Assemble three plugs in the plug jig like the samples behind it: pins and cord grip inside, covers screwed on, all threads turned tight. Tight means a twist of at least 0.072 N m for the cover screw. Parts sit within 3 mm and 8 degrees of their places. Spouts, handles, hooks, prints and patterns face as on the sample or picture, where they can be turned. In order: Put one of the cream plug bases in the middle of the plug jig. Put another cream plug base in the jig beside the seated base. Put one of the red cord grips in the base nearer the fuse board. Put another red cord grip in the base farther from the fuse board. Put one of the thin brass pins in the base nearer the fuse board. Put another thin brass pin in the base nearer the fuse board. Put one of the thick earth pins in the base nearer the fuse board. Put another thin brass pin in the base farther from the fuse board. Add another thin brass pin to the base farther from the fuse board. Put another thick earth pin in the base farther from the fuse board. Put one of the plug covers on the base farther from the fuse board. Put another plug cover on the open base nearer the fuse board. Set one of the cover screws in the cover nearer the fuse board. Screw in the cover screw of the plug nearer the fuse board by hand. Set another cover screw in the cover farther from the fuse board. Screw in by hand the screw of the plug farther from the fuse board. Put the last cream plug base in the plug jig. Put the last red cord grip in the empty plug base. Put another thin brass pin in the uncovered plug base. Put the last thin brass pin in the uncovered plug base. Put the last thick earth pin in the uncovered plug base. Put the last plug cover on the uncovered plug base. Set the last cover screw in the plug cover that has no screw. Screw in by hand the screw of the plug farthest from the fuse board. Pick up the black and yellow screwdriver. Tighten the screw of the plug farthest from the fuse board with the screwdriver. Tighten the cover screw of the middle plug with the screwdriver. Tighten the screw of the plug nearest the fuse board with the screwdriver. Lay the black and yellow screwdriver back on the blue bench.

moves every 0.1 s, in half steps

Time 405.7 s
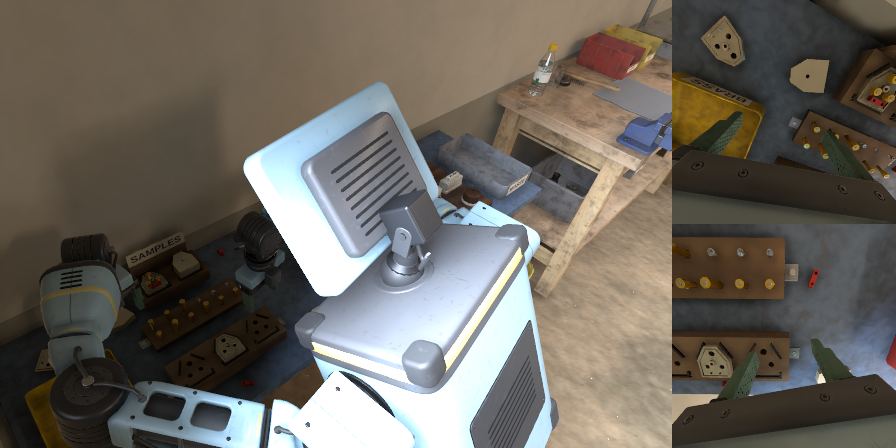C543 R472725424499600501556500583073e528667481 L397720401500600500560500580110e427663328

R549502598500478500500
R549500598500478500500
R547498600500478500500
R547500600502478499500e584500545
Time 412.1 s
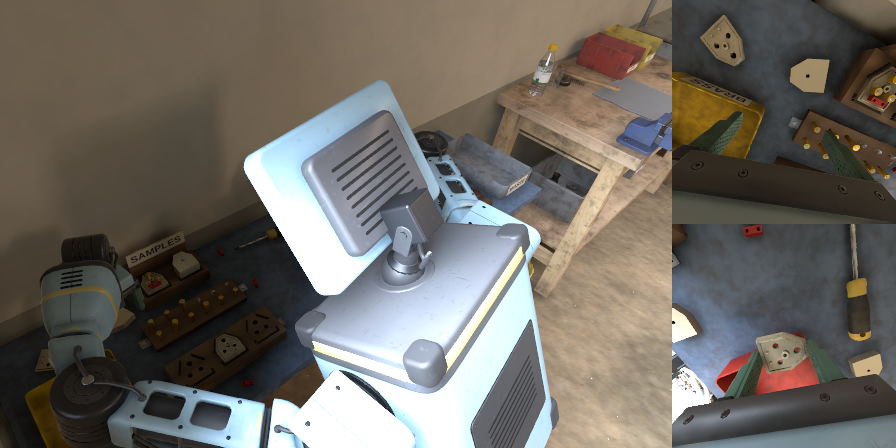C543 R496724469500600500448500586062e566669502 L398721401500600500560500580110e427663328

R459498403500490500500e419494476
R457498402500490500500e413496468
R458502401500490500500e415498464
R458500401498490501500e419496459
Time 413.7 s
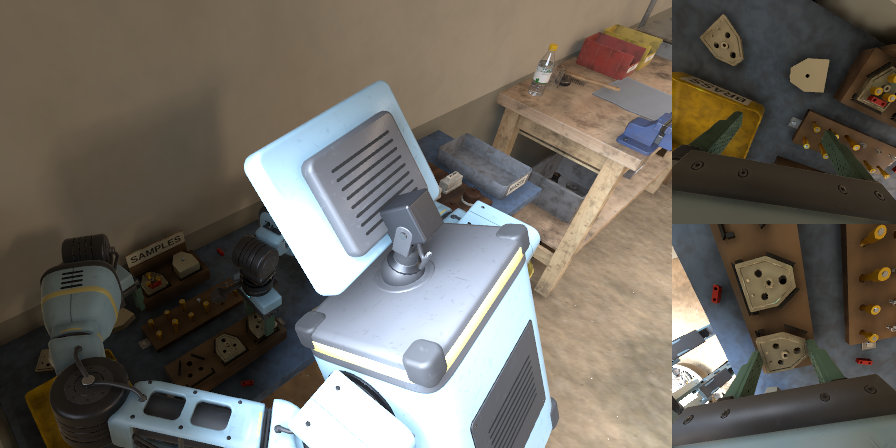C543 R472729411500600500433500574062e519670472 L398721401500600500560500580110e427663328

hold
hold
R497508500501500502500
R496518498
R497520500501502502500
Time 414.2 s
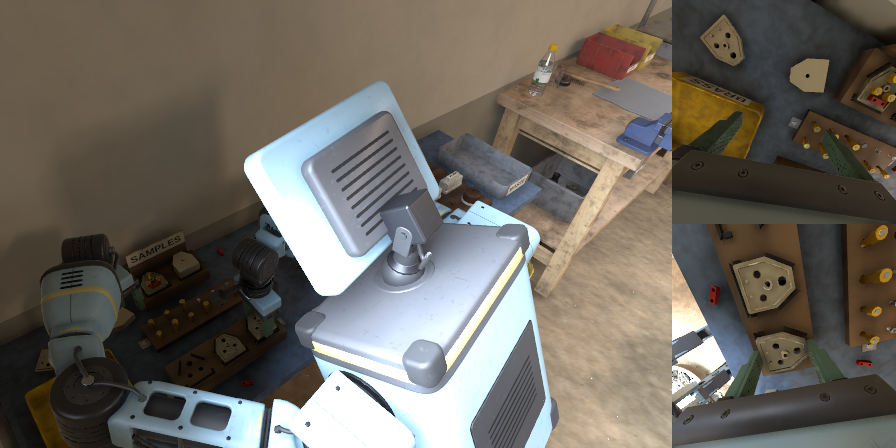C543 R471730411500600501433499574062e519671471 L398720401500600500560500580110e427663328

R498516501
R500510500500500500500
hold
hold
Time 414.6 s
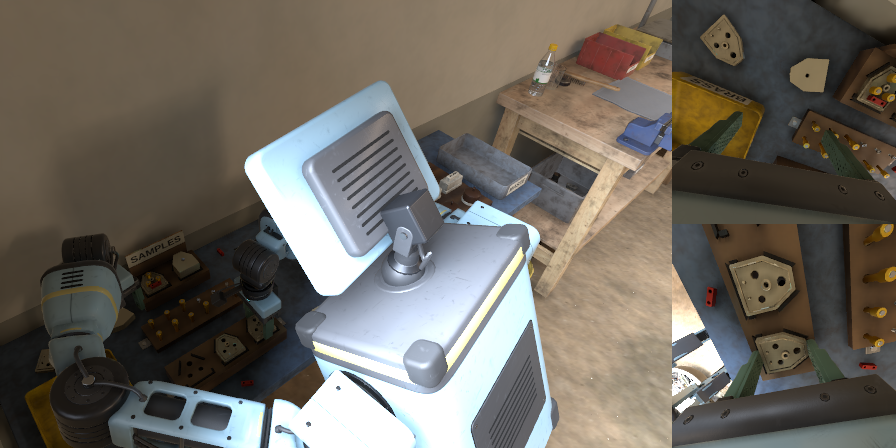C543 R471732411499600500433499575062e519672472 L398720401500600500560500580110e427663328

hold
R500504500
R500502500
hold
hold
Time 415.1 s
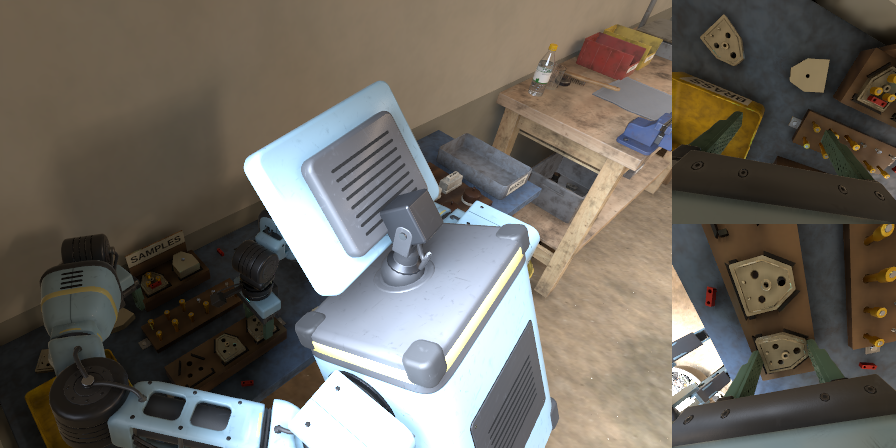C543 R471732411499600501433499575062e519672471 L398720401500600500560500580110e427663328

R501502502
R503502500
R502502499
hold
R499502498
hold
R497502500
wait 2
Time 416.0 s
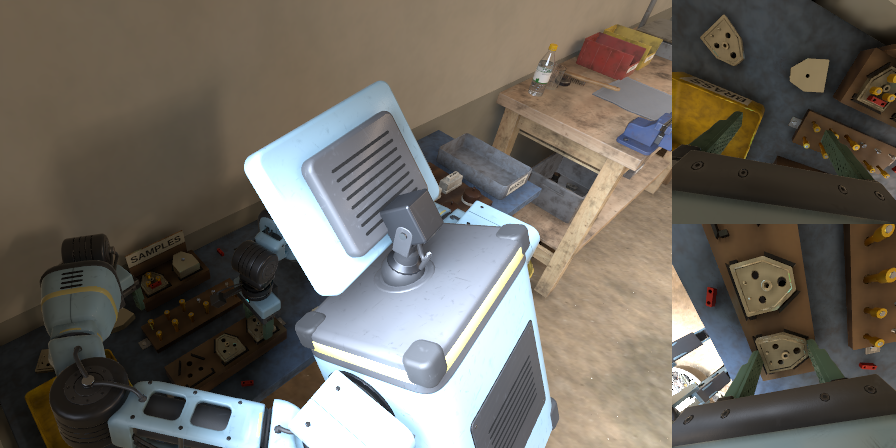C543 R471732410499600501433499575062e519672471 L398720401500600500560500580110e427663328

R498502501
hold
R500502503
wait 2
R501502502
hold
R503502500
hold
R500502500
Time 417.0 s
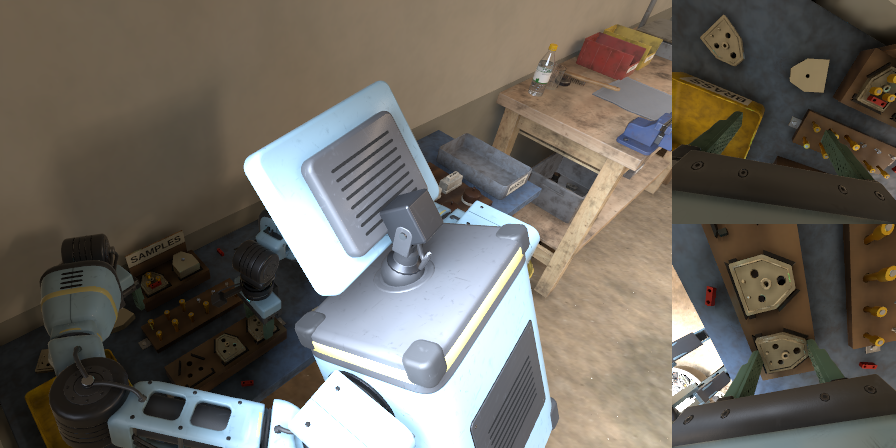C543 R471732411499600501433499575062e519672472 L398720401500600500560500580110e427663328

hold
R499504498
R499506498
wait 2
R500498500
R500490500
R500484500
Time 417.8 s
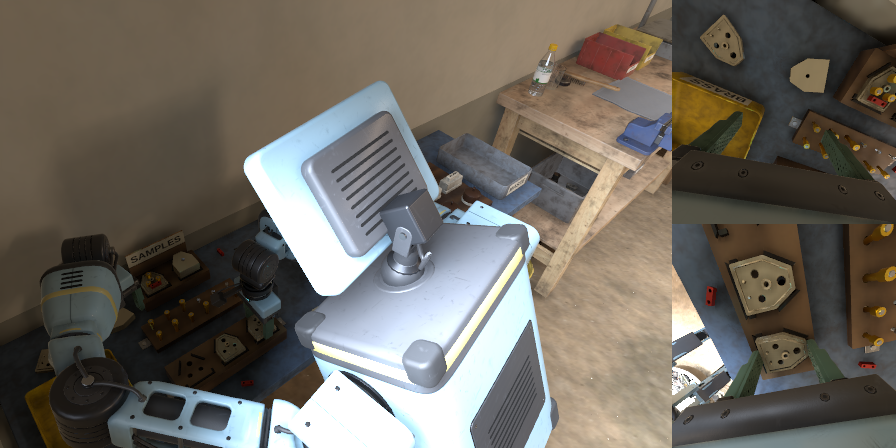C543 R471732411499600501433499575062e519672471 L398721401500600500560500580110e427663328

R500482500
R500488500
hold
hold
hold
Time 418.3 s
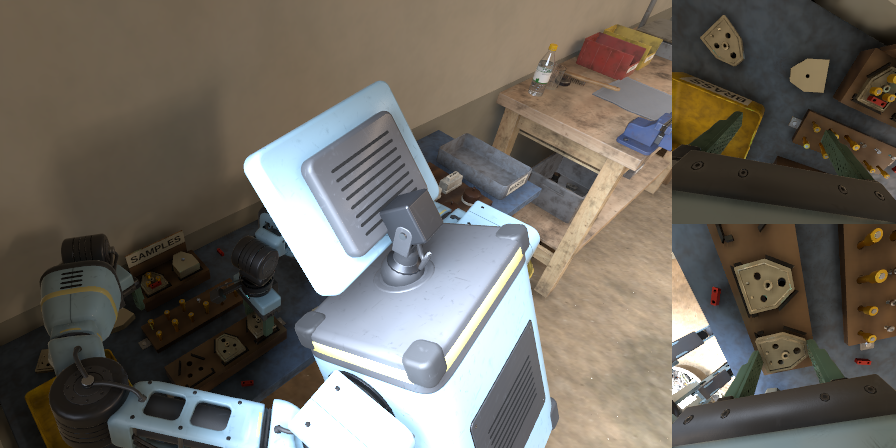C543 R471729411499600501433499575062e519671471 L398720401500600500560500580110e427663328

R500500500
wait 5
R500504500503500498500
R500510500505500496500
R500514500505500496500
R501516502504500495500
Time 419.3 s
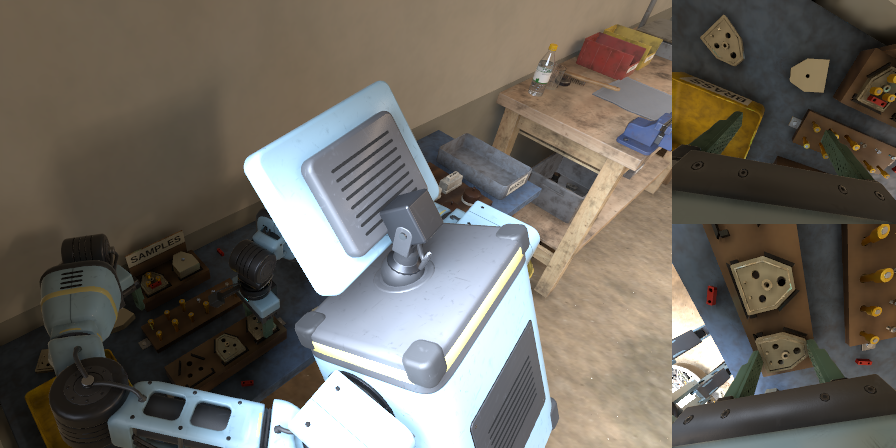C543 R471731411502600504433498574062e518671470 L398720401500600500560500580110e427663328

R501514502
R500510500
hold
hold
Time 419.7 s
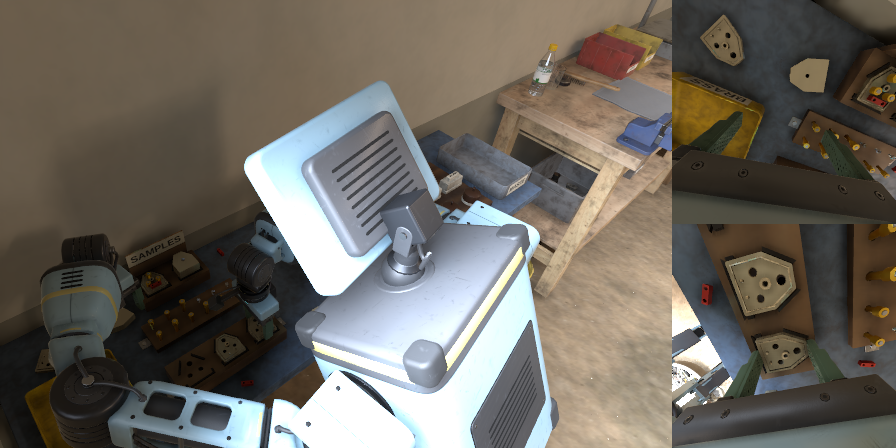C543 R471733411503600504433499574062e517672469 L398720401500600500560500580110e427663328

R500504500501500502510
R500504500501500502509
hold
hold
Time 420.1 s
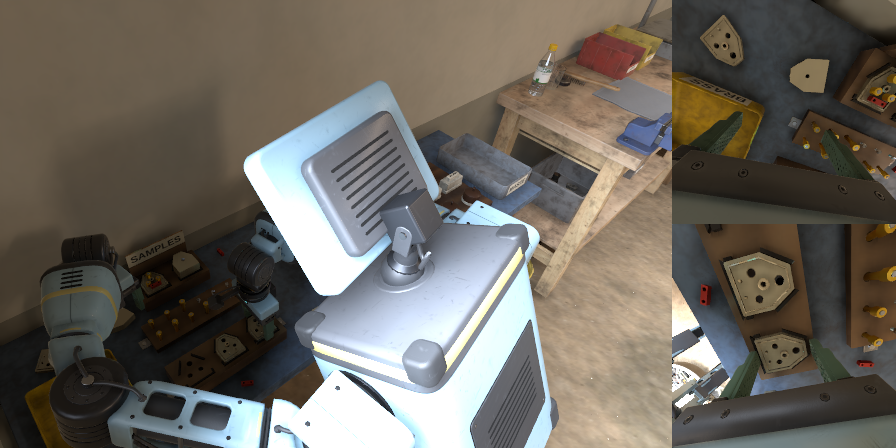C543 R471733411503600504433498574070e517672469 L398720401500600500560500580110e427663328

hold
hold
R502492496
R504478502 L500498500
R507464530e518472524 L504492502500498500500
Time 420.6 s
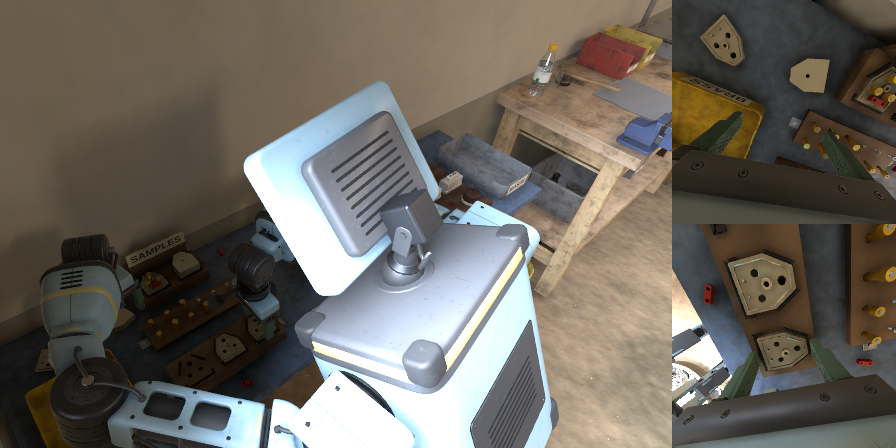C543 R471731411503600504433499574071e517671470 L398721401500600500560500580110e427663328

R516460561500500500494 L512486509500494500500
R522472586498500501500 L532492526500486500500
R527488600 L551500542500476500460
R531498607 L570508553500468500460
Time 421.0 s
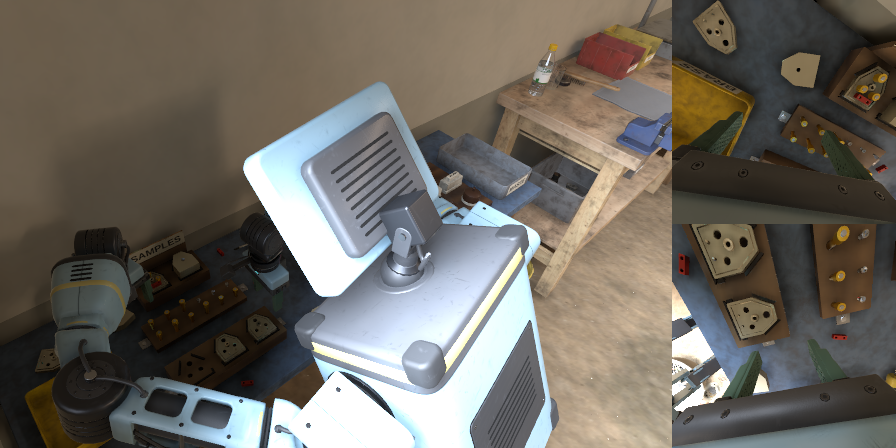C543 R476725428502600504433499574065e528668482 L404719406500600500551500586108e427663331

R529500608498500501500e576498561 L577508559500464500460
R528500607e579496555 L581508561500462500460
R529500606e575500546 L583508563500462500460
R529500606500500500500e572500539 L583508563500462500470
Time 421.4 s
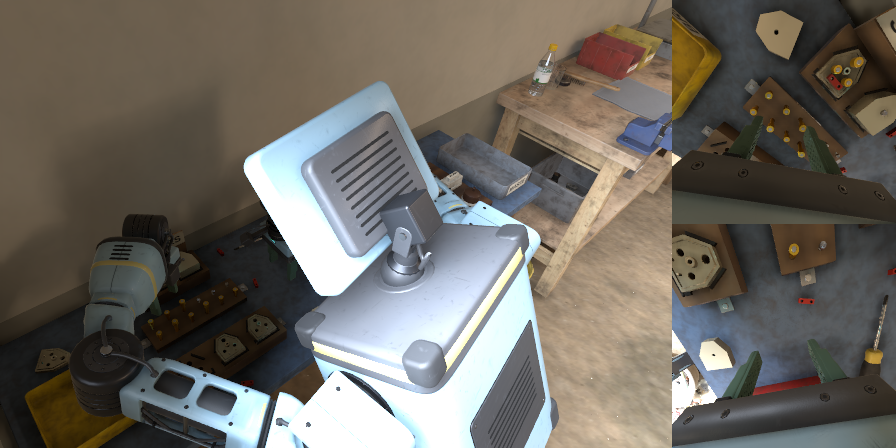C543 R482725451501600503433499574065e545668494 L422721419500600500526500597050e429662341

R529500606 L581508561499460498500
R528498607 L581506561500460500500
R529502606498500501500 L583508563500462500500
R528500607 L583508563500462500500e532494566
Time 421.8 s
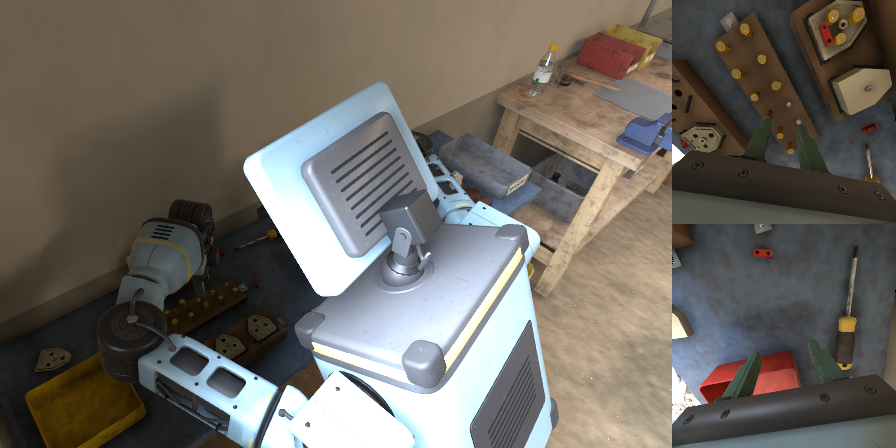C543 R489725474501600502433499574065e561669501 L440722432500600500497500600034e434662355

R528500607 L583508563500460500500
R529500606500500500500 L581512561500462500500
R529502606e542500509 L576522558500464500500
R528504607498500501500e535498506 L560536547501470502500
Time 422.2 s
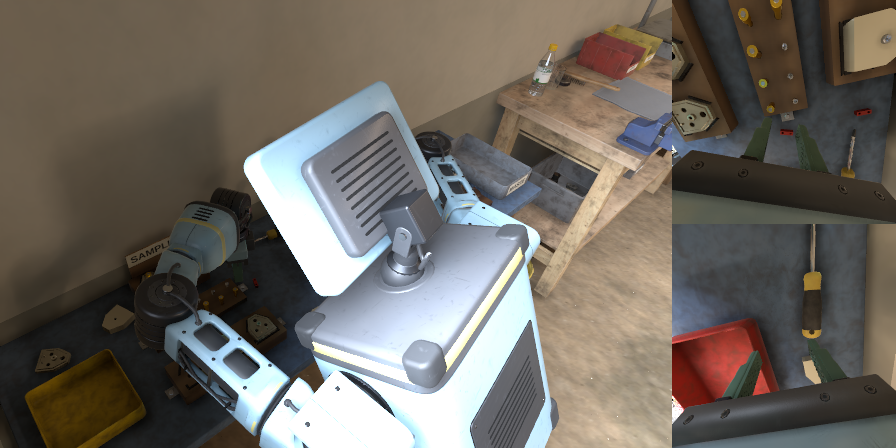C543 R495725498501600501433500574065e572669503 L458725445500600499469501595034e443663369

R527510602e528504504 L544548532503478500500
R523526588e524510502 L523542518502488499500
R518544567 L506532505
R510546537 L498518501
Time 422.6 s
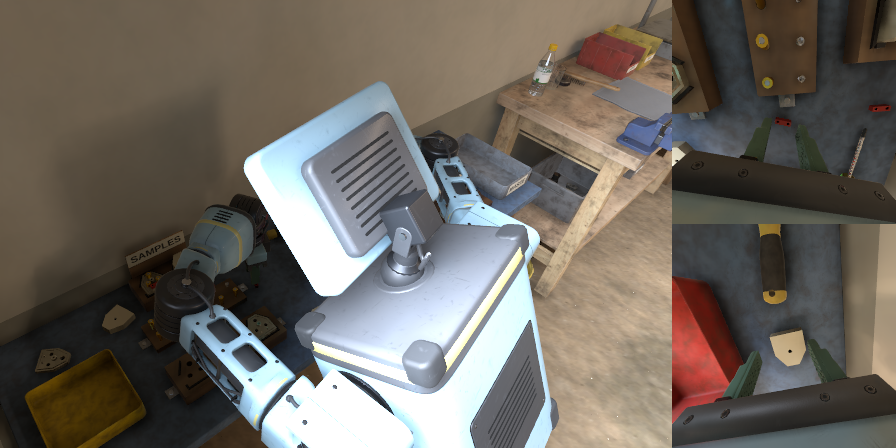C543 R500730517500600500433501574065e576672504 L464734450500600500459500591034e446667375

R503534510
R500518500
hold
hold
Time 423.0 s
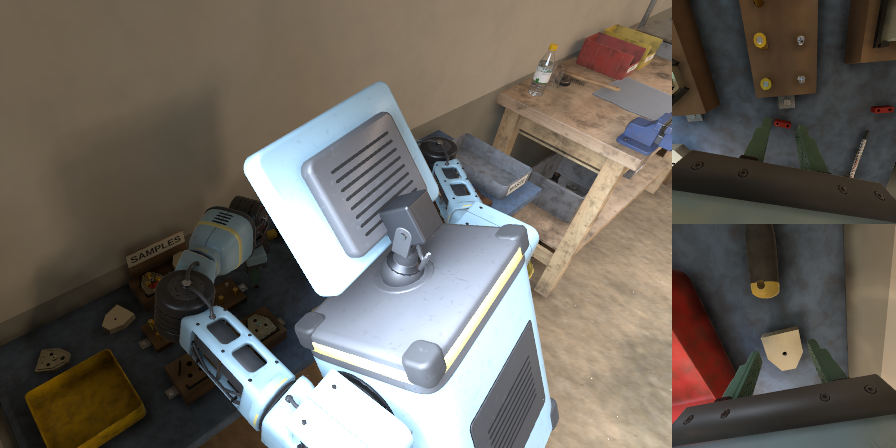C543 R501735518500600500433500574065e576674504 L464735450500600500459500591034e446668375

L502504499
L504510499
L507520502
L508526504
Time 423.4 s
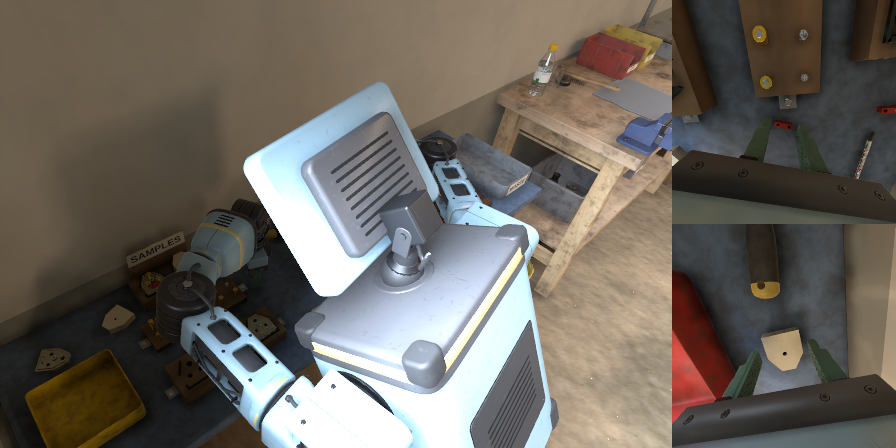C543 R501735518500600500433500574065e576674504 L465738450500600500459500591034e447669375

L507524502
L503518500
hold
hold
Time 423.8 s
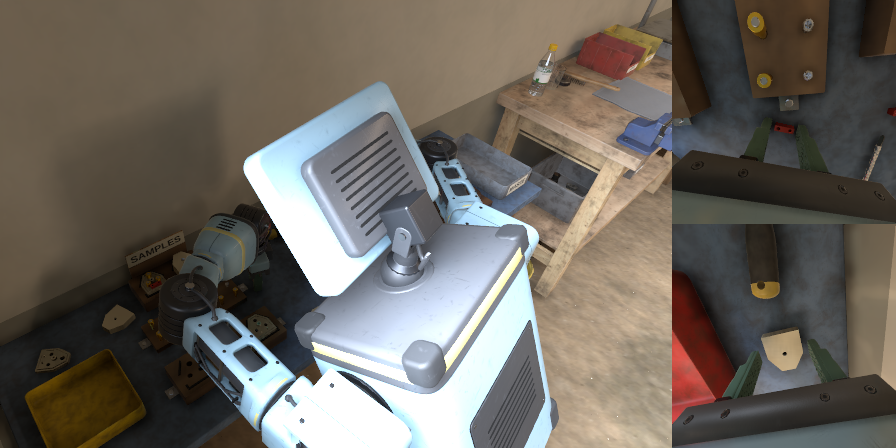C543 R501735518500600500433500574065e576674504 L465741450500600500459500591034e447671376

L500500500500500500466
hold
hold
hold
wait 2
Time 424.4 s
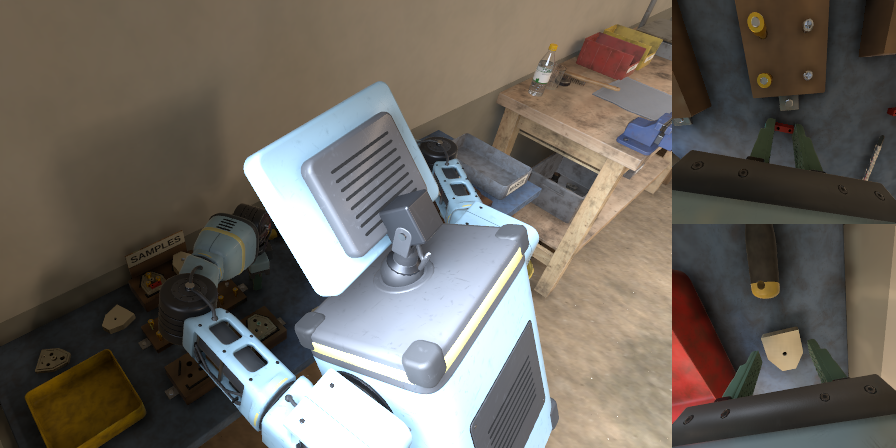C543 R501735518500600500433500574065e576674504 L465741450500600500459500591025e447671376

L500486500
L500468497
L503444488500510500500
L508428474500524500500
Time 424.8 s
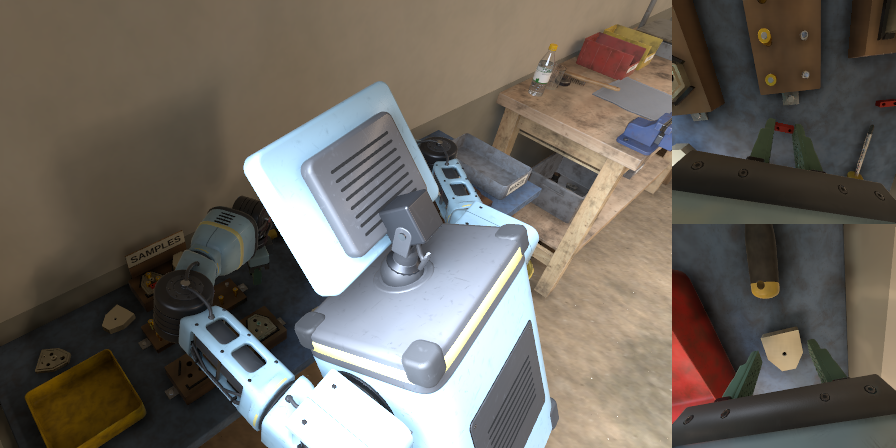C543 R501735518500600500433500574065e576674504 L466734449500600500462500592025e446668374

L514432449500546500500
L523450425500568500500
L524472409499578498500e459474433
L526490405499580498500
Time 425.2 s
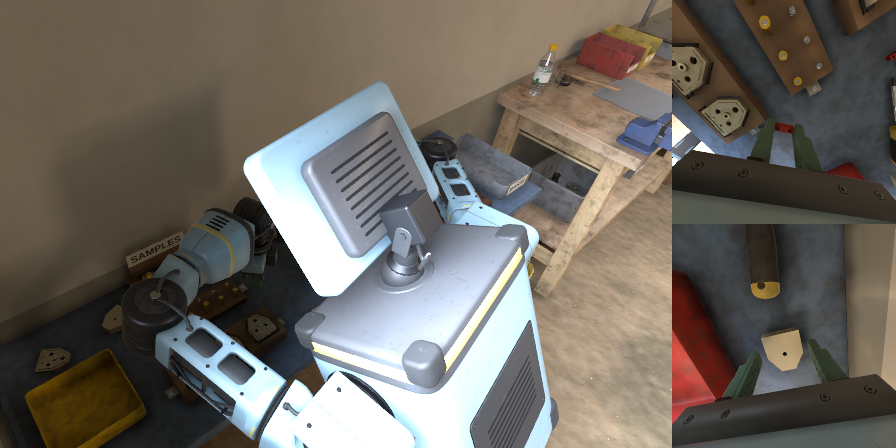C543 R501735518500600500433500574065e576674504 L470723432500600501513499599025e439660363

L527500402497580500500
L528502404497578500500
L525502411499572498500
L521506424499562498500
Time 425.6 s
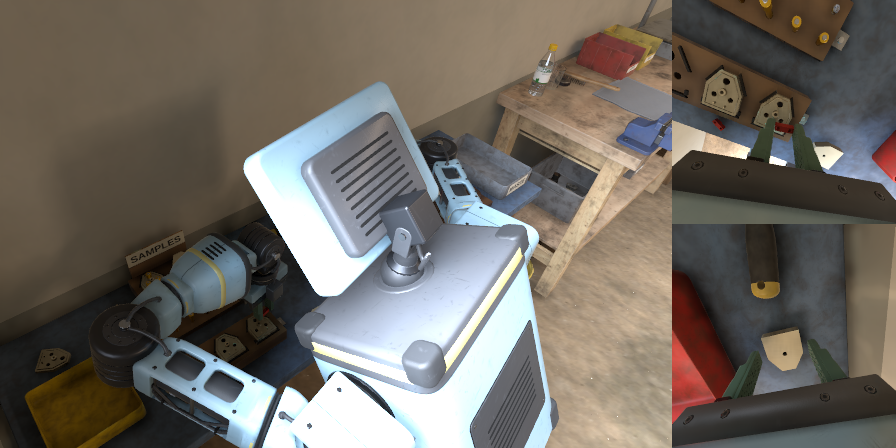C543 R501735518500600500433500574065e576674504 L475723414500600501559500581025e432660349

L514514452499542498500
L508518477500520500500
L504514492
L502506499498502501500
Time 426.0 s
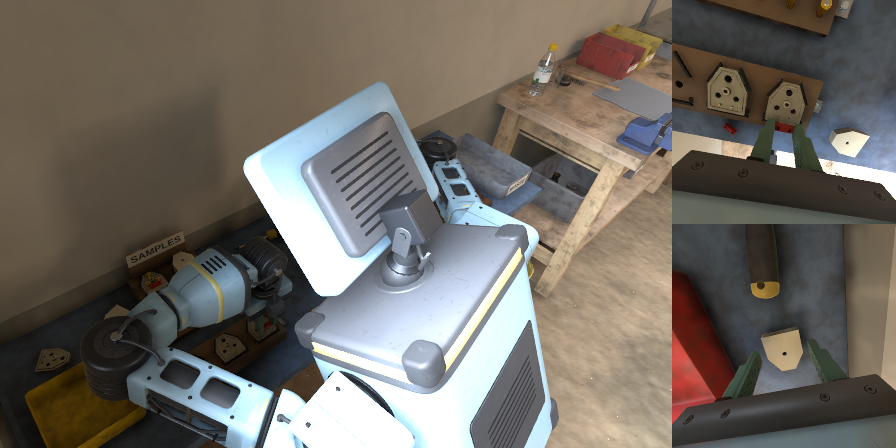C543 R501735518500600500433500574065e576674504 L477726407500600501574500567025e430662345

Le501494502
hold
hold
L496506501
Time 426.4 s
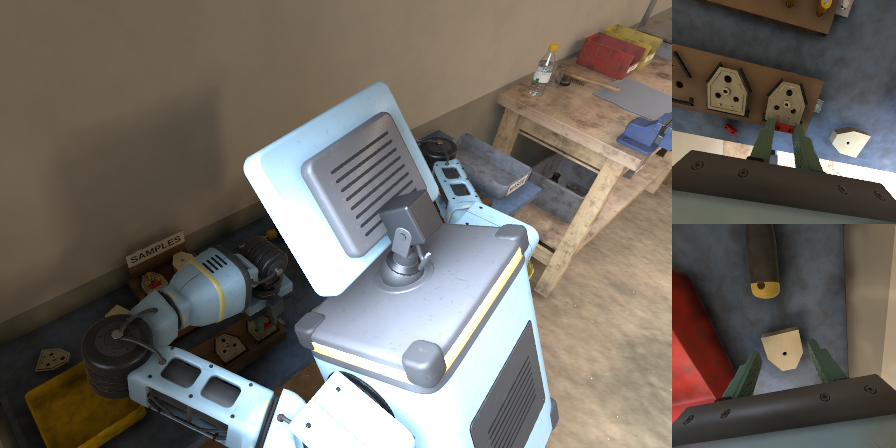C543 R501735518500600500433500574065e576674504 L477726407500600500574500567025e431661346

L494512502
L494516502
L497518502500502500500
L498516501
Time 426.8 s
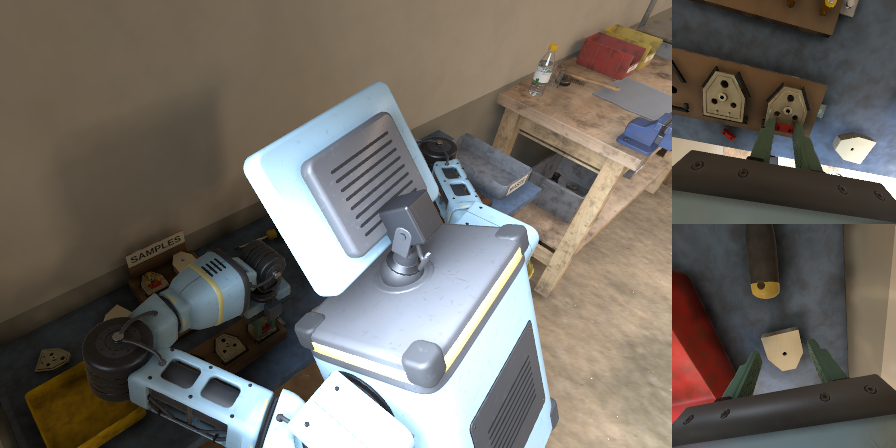C543 R501735518500600500433500574065e576674504 L476729408500600500575501566025e430663346

L500512500
L500506500
L500502500
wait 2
L500502500500500500510
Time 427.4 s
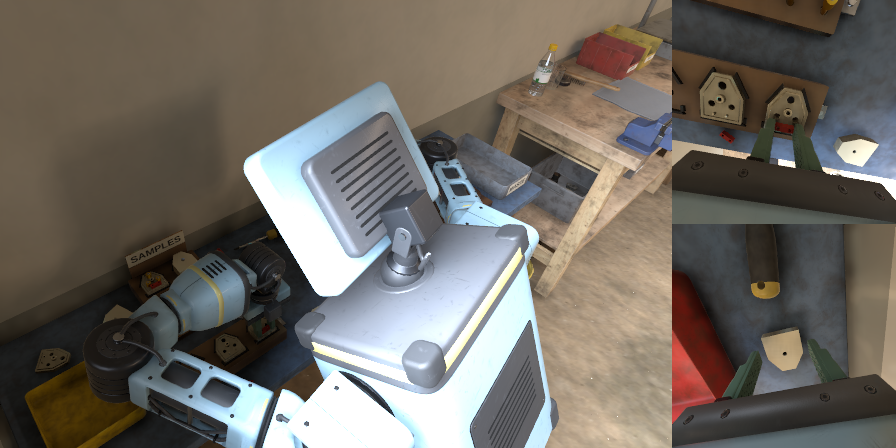C543 R501735518500600500433500574065e576674504 L476730408499600500575501566025e430664346

L500502500500500500507
hold
hold
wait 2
L500488500
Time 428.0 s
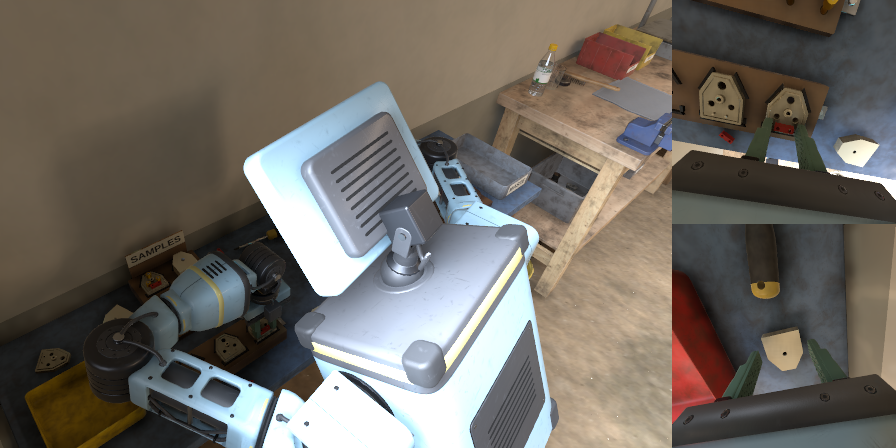C543 R501735518500600500433500574065e576674504 L476731408499600500575501566032e430664346

L499478496500502500500
L496472481500510500500e495476476
L490470460500522500500
L485480434500536500500
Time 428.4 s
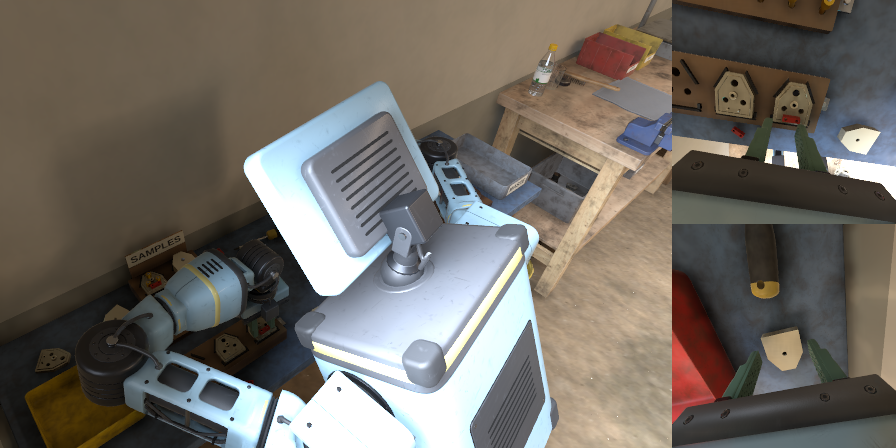C543 R501735518500600500433500574065e576673504 L475725403499600500580500560032e429660341

L482494416500548500500
L480510410499552498500
L481524414499548498500
L487542437499536498500e496524435
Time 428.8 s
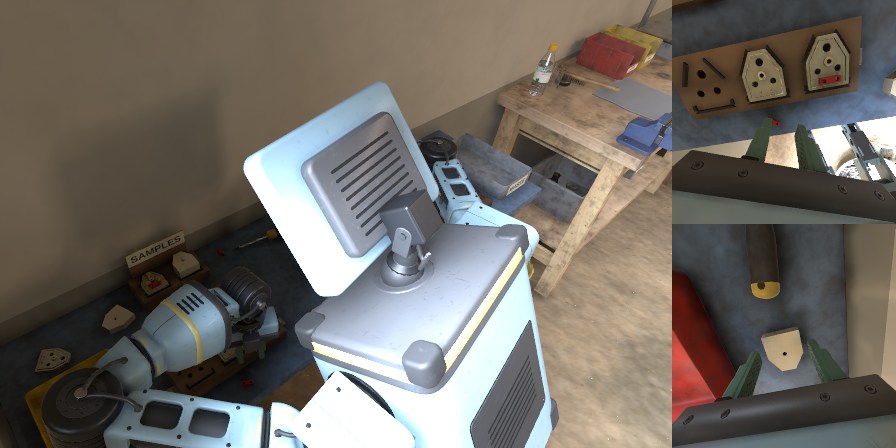C543 R501735518500600500433500574065e576674504 L471726387500600500595500531032e426663321

L494552465500522500500e498524464
L496544485
L499530496500502500500
L502516499
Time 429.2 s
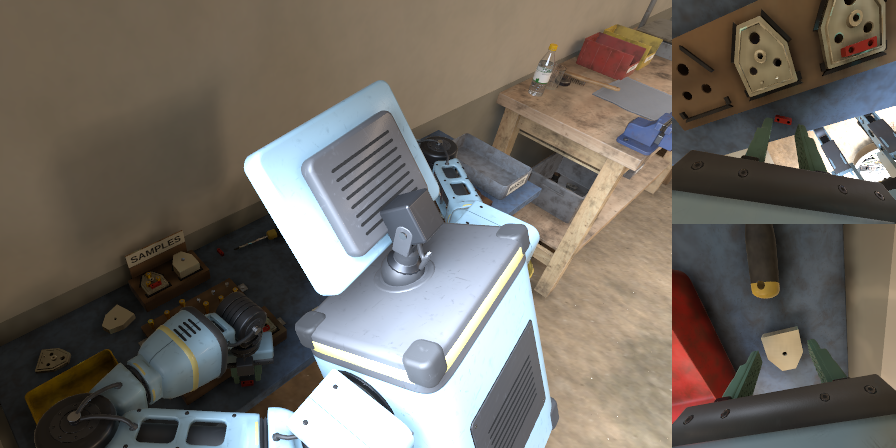C543 R501735518500600500433500574065e576673504 L470736380500600500598500517032e426668317

L500504500
hold
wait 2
L498508501500502500500
L498518501
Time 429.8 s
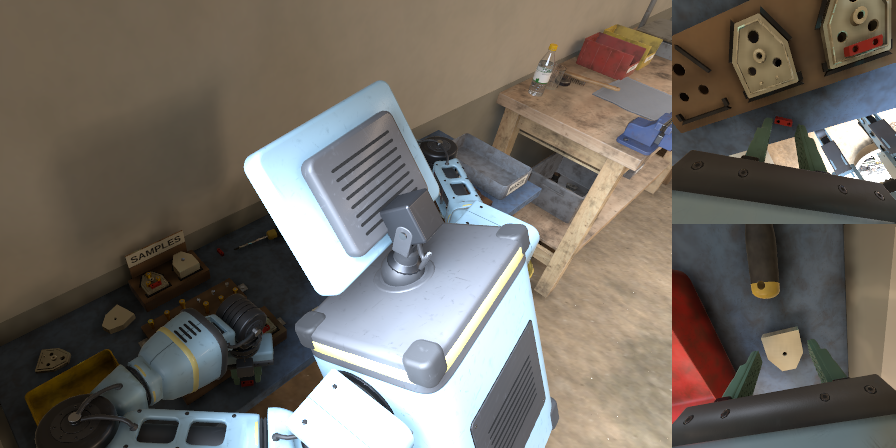C543 R501735518500600500433500574065e576673504 L470736380500600500598500518032e426669317

L498522501500502500500
L498520501
L500514500
hold
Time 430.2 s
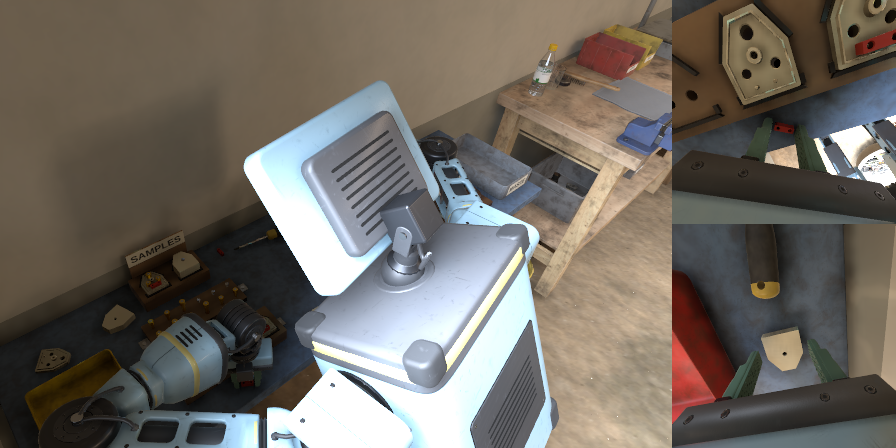C543 R501735518500600500433500574065e576673504 L469741380500600500599500516032e426671317

hold
L500500500500500500468
hold
hold
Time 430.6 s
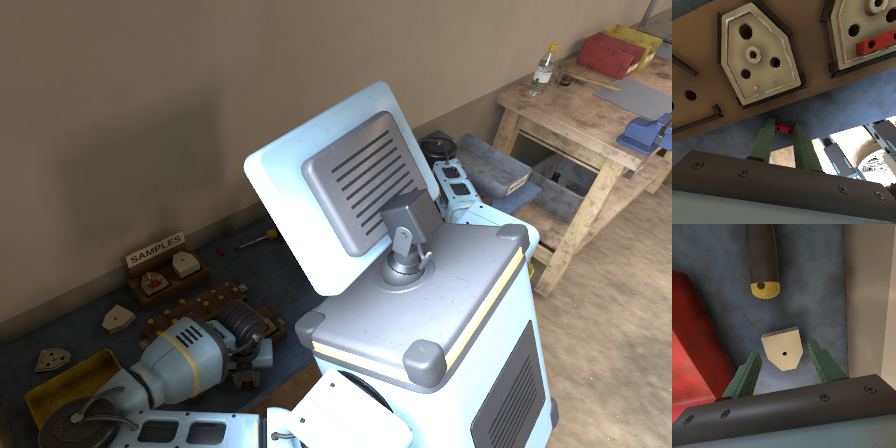C543 R501735518500600500433500574065e576673504 L469741380500600500599500516025e426671317

hold
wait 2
L500486500
L498470501
L496446505500494500500
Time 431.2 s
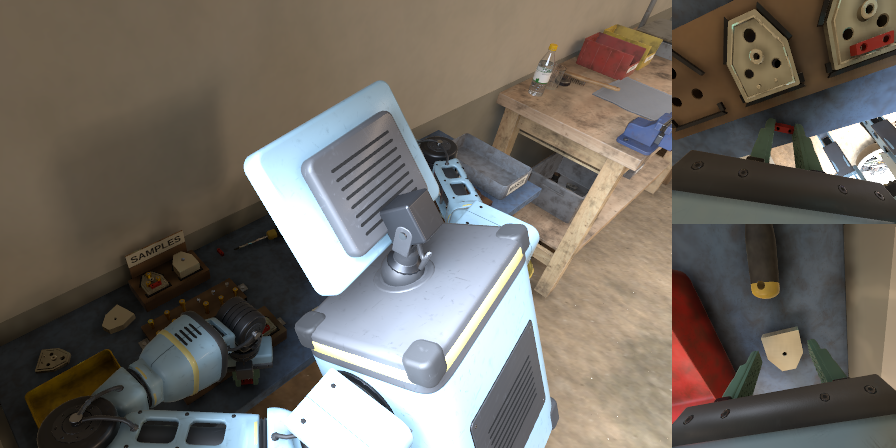C543 R501735518500600500433500574065e576673504 L469738380500600501599500516025e426670317

L493428510500486500500
L480430527500464500500e504458512
L470448543498442501500e503464528
L464476552499434498500e502480529
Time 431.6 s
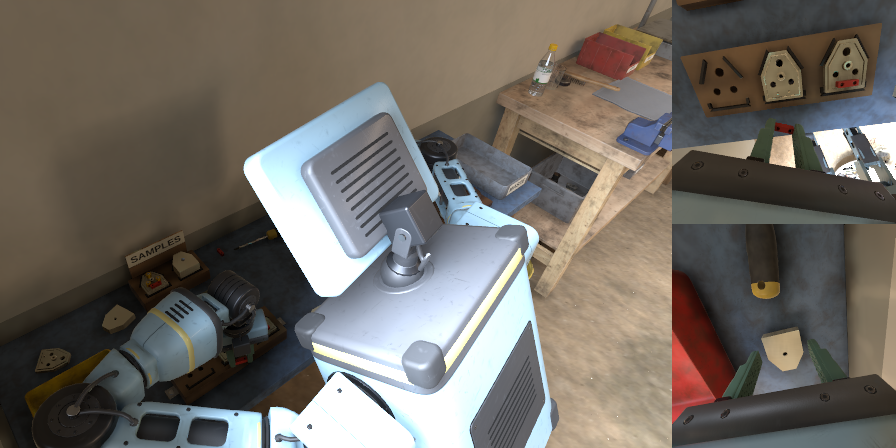C543 R501735518500600500433500574065e576674504 L465724386500600500591500541025e427662319

L466498551500440500500
L477516532500462500500
L491524512500484500500
L498516504
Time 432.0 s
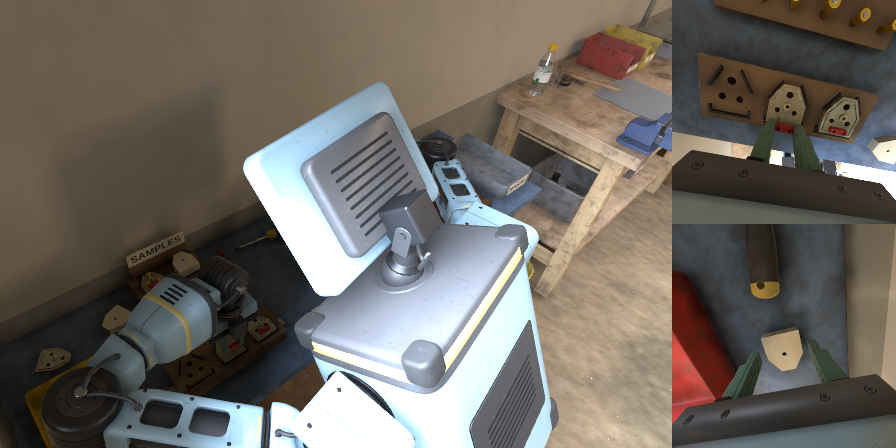C543 R501735518500600500433500574065e576674504 L460726393501600499574500567025e427662324

L500504500501498502500
L500500500
hold
hold
hold
